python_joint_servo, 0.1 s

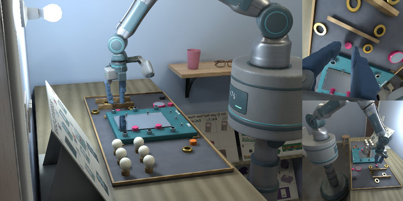R joints 24 58 88 -2 35 -117, 579 -248 62, -3 -1 -100, -100 -9 3, 32. Torso joints 356. Base. Camera 948 1399 663, -28 -90 -34, -96 29 1
arm.servo_j([0.416, 1.014, 1.543, -0.036, 0.608, -2.049])
arm.gripper.move(0.032)
torso.move(0.356)
base.move(0.000, 0.000, 0.000)

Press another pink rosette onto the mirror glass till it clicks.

arm.servo_j([0.414, 1.013, 1.544, -0.036, 0.608, -2.048])
